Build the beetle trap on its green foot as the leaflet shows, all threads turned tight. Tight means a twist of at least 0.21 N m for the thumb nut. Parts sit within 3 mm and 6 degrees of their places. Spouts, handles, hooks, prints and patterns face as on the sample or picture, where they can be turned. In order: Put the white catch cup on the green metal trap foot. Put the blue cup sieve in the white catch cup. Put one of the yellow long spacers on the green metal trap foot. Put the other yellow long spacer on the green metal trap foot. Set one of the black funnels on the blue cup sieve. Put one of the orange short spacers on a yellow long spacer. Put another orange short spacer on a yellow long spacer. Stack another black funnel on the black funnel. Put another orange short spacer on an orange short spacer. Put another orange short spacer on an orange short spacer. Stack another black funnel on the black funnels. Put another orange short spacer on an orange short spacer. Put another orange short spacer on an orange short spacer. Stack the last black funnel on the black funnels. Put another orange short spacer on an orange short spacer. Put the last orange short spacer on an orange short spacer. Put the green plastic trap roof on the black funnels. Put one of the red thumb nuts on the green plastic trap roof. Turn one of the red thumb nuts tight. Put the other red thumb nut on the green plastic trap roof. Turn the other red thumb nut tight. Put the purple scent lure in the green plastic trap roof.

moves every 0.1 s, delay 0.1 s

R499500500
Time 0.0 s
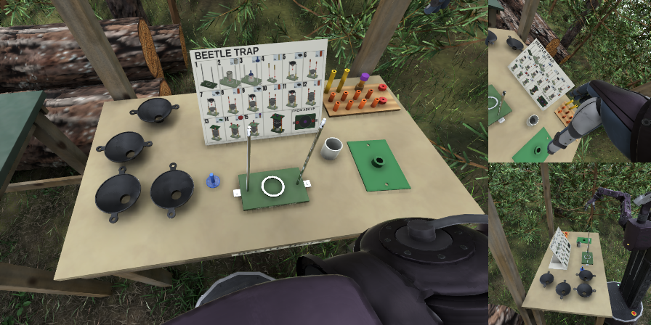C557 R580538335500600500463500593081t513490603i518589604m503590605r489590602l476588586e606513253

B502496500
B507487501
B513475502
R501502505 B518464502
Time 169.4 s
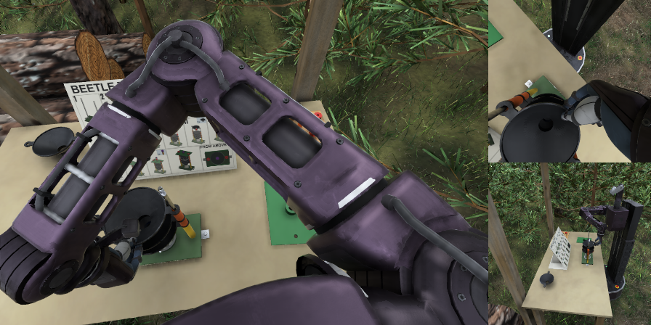C557 R450609275486570570515572432000t512536605i520544604m505544605r492536547l482535543e487542310

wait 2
Rt503535479i495482490m498483490
Rt500515494i498493497m500493497
Rt500499500i500501500m500501500
Rt500497500i500503500m500503500
Rt500496500i500505500m499505500
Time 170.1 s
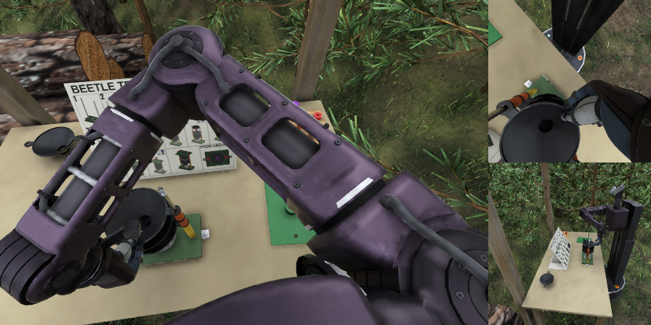C557 R450609275486570570515572432000t513534605i520546605m506545606r492536547l482535543e487542310

Rt500484499i502516500m499515499r500498502l500499503
Rt500476498i500522500m499521499r500499505
Rt500481499i500515500m500517499r500498505
Rt500490500i499507500m500509500r500500503l501498503
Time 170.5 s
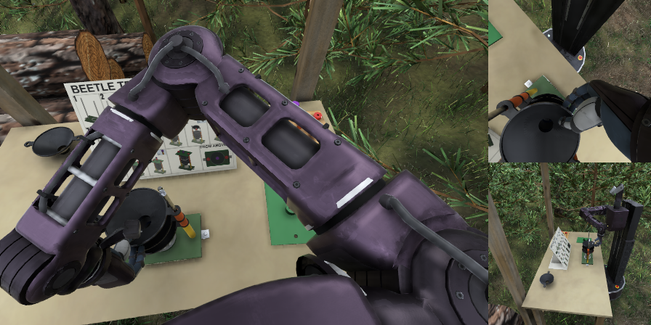C557 R450609275486570570515572432032t513517604i521563605m505562605r492534550l482534546e487542310

Rr500500502
Rr500500502l501499502
hold
Rr500500502l500500501
Rl500500501
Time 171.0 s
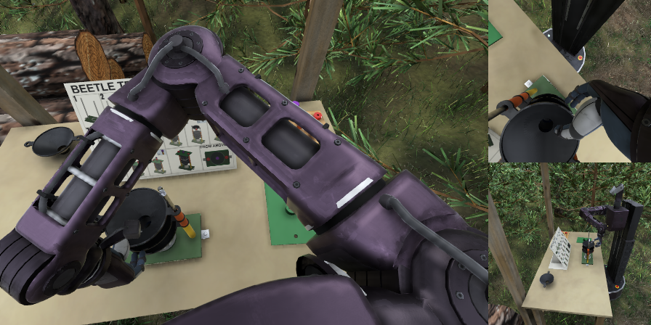C557 R450609275486570570515572432042t513512605i520566605m505567605r492534554l482532549e487542310

hold
R501496495r500500501
R503490490l500501501
R508485487499504500500e497488495
R515484488498509499500e501484498
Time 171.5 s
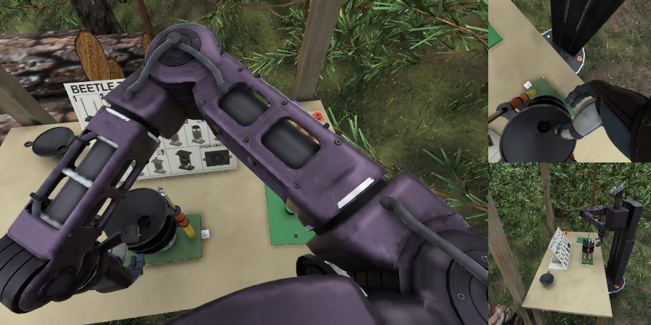C557 R451606272487570570514571432042t513512605i520566605m505567605r492534555l482533550e486539309

R526488497496516497500
R536493508495524496500
R544497517494531495500
R548498521493534495500e545494528
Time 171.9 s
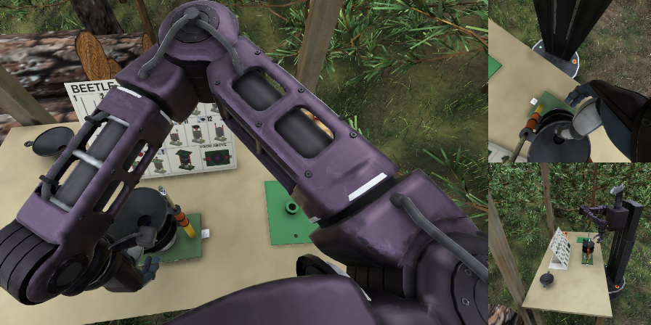C557 R465602274511574566495567426042t513512605i520566605m505567605r492534555l482533550e495537315

R551498521492535495500e553479525
R552497521492536496500e561476522
R552497521491536498500e574492523
R550497523491536499500
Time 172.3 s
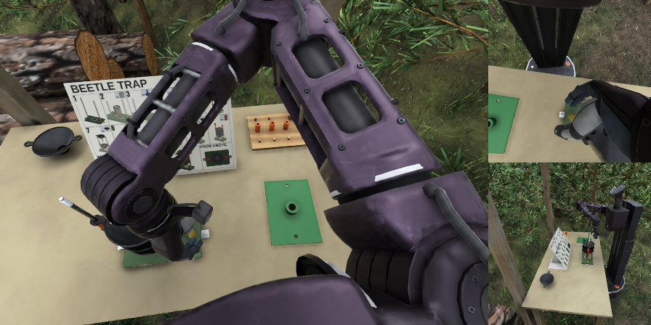C557 R487602282542580543462559429042t513512605i520566605m505567605r492534555l482533550e519531325

R549500527491535500500
R546503531491536501500
R541507536491536503500
R536510541492536503500
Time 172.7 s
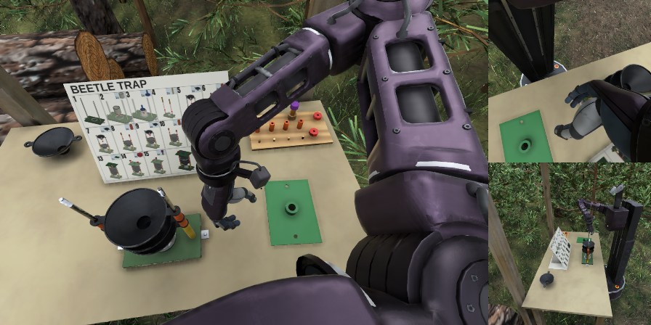C557 R505603293553584507429549449042t513512605i520566605m505567605r492534555l482533550e557536325

R532514545493535504500
R529516548494535505500
R528518551494535506500
R528518553494535506500e535513476
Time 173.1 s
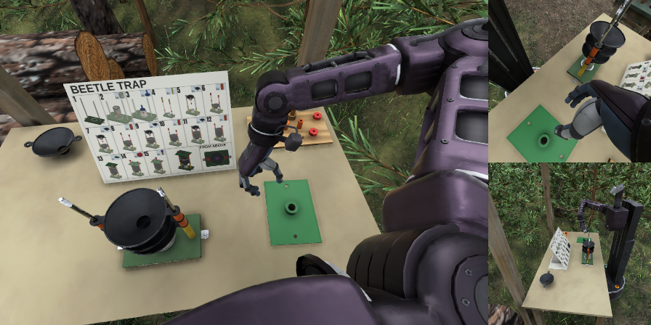C557 R517609311542587474409540485042t513512605i520566605m505567605r492534555l482533550e582544315

R529518552495535506500e527510479
R529519552497535507500
R529519550499535508500
R529518550500535509500
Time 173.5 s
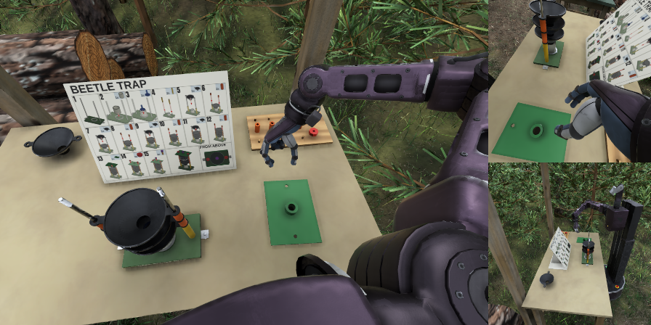C557 R528617331515587453409531528042t513512605i520566605m505567605r492534555l482533550e591549307

R529518550501536509500
R529518549501536509500
R528518549502536509500
R528518549503535508500
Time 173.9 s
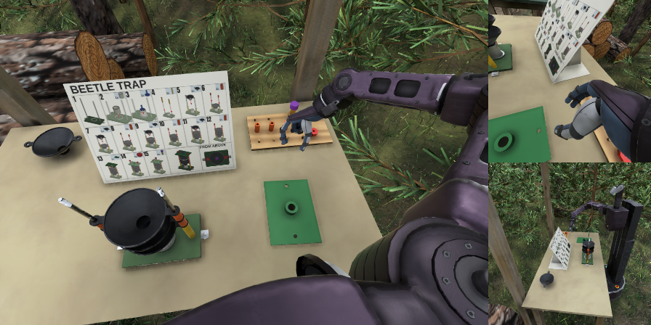C557 R539624350481587455431521569042t513512605i520566605m505567605r492534555l482533550e594553303

R528519548505535508500
R527519547507535507500
R526518546507536506500
R524518545507536506500
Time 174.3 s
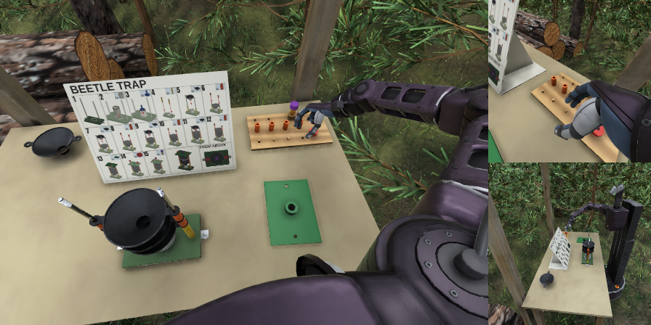C557 R551632370455586477470510595042t513512605i520566605m505567605r492534555l482533550e593559303

R522517541507533506500e492523503
R518515536506528505500e490524503
R512511526505520503500e491519503
R505507517503513502500e492513503
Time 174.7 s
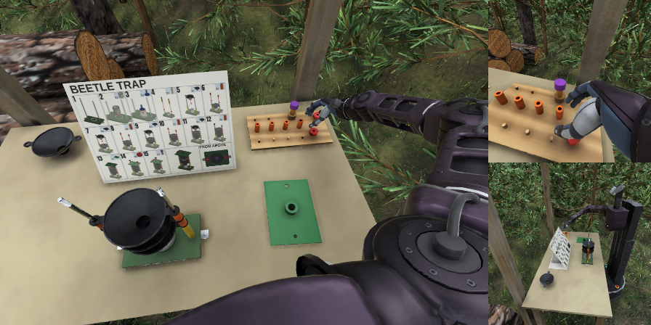C557 R560638386445584503508502600042t513512605i520566605m505567605r492534555l482533550e590566305

R500503508502507501500
R498500502501503501500
R498499500
hold
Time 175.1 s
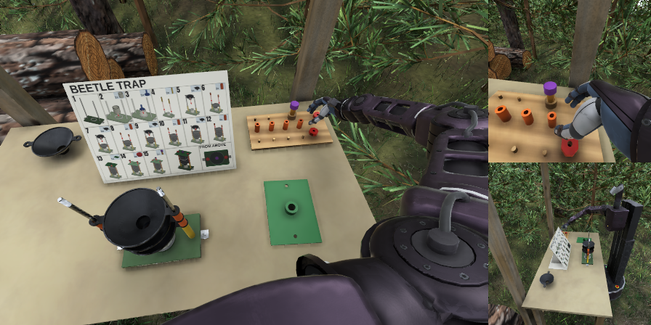C557 R560639388445583508515500599042t513512605i520566605m505567605r492534555l482533550e589568305

hold
R494503499t500505500i500495500m500495500
R490509500
R486515501t500505500i500495500m500495500
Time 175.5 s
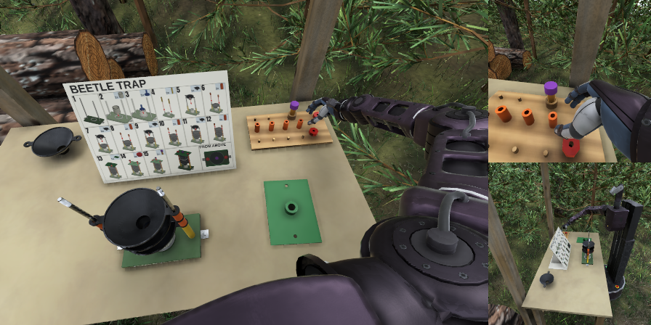C557 R559640388445583508514500599036t513515605i520563605m505564605r492534555l482533550e588569306

R484519501t500505500i500496500m500495500
R485517501t500505500i500496500m500495500e488519501
R489514500t500505500i500496500m500495500
R494507500t500505500i500496500m500495500
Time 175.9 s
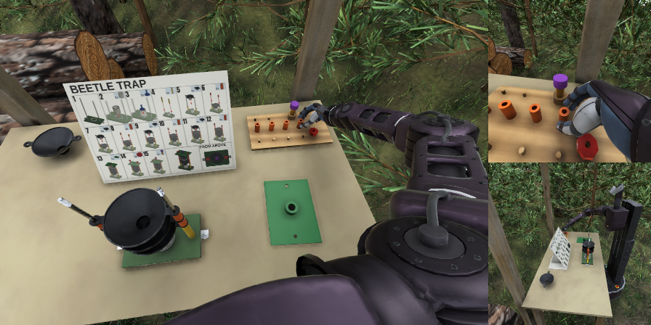C557 R553648389445583508514500599025t513520605i520558605m505558605r492534555l482533550e583576306

Rt500505500i500496500m500495500
R499499499t500505500i500496500m500495500
Rt499505500i500496500m500495500
Rt499505500i500496500m500495500
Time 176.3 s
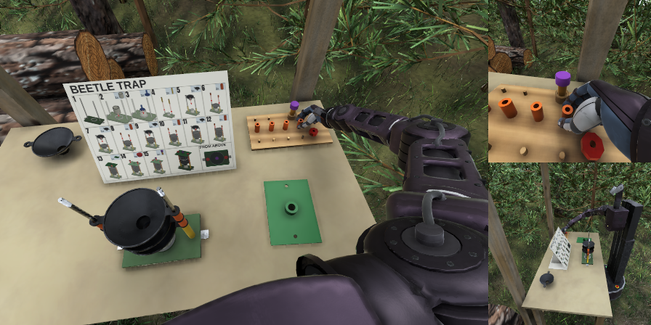C557 R553648389445583508514500599015t513525605i520553605m505552605r492534555l482533550e583577307

Rt500501500i500496500m501500500
Ri500496500
R499498499i500495500
R499491500500499500500i500495500
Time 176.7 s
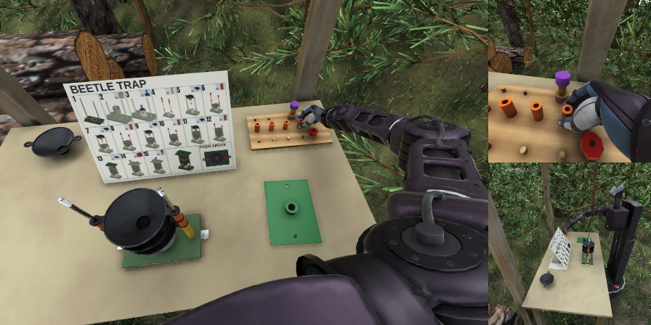C557 R553648389445583508514500599013t513525605i521549605m506553606r492534555l482533550e583577307

R499481499t500504499i499500500m499499500
R496467496500498500500t500510498i499499499m499496499r500500499l500500499
R490458490500496500500r500500497l500500498
R478458476500489499500t501508498i499497499
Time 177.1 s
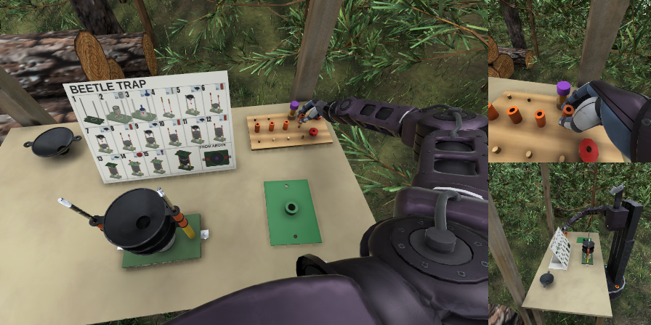C557 R551637388445583506511500599011t513528605i520549605m505552606r492534554l482533549e588566307

R467463463500483499500i499496499m500495498l500500498
R460465455500480499500t501508497i499495498r500500498l501500498e517469489
R457465453500478499500t500510497m500494497r500500498e514475489
R455465452500477499500t500511496i499495498r500500498l501500498e512481489
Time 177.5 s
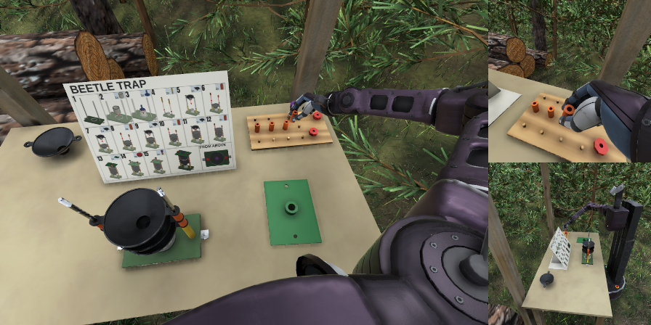C557 R538623372446584493486499599010t513528605i520548605m505552605r492534552l483533547e595553303

R455466452500477499500t501512496i499495498m500494497r500500498l500500498
R455466452500478499500r500500498
R456466452500478499500r499500498l500500498
R456466453500478499500
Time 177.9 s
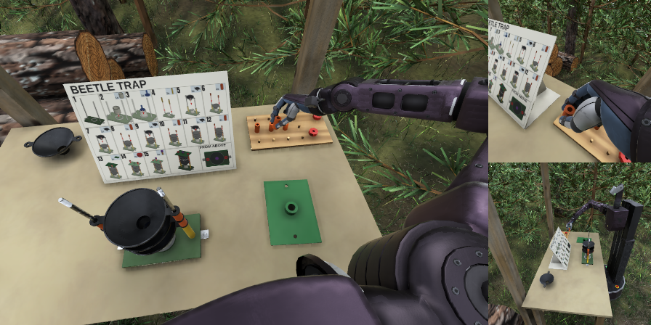C557 R521610353452585478458499591009t513528604i520548605m506552605r492533549l482533545e598549299

R456465453500477499500
R455466453500477499500r500501499l500501499
R455467453500478499500e487487514
R455466452500478500500e483484518
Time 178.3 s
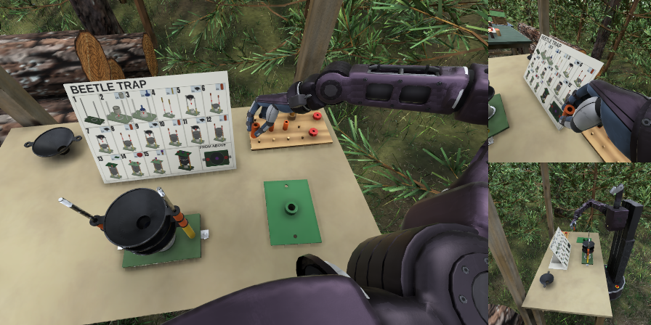C557 R504597334461586466433500574009t513528604i520548605m506552605r492534548l482534544e595546303

R455466452500477500500e478481521
R455466453501477499500e473481524
R456467453501478499500t500512497r500501499l500501499e467480525
R456469452501478500500e461479525
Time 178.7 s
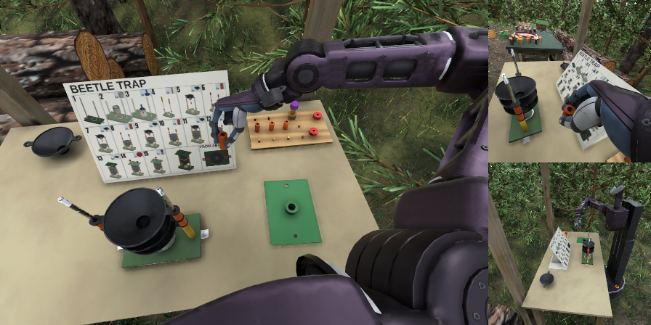C557 R487583316474586457414500551009t513528604i520548605m506552605r492534548l482534543e584538312

R456472452500478500500e453479525
R456477452500478500500e449479523
R460484456500480500500e449484519
R469491466501484500500
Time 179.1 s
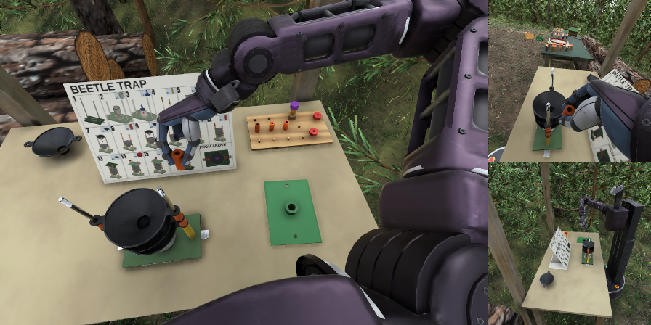C557 R471574297489587452403500523010t513528605i520548605m506552605r492535547l482535543e565529321

R480496478500490500500
R490499489t500510497i499496499r500501500
Rt500508497i500497499m499495498
R499500499500500501500
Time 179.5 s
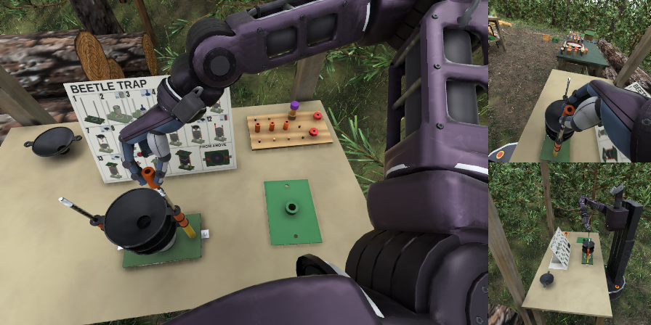C557 R466573291493587451401501514010t513528605i520548605m505552605r492536547l482535543e557528323

hold
hold
R500502498502500500500
R500503498504500500500
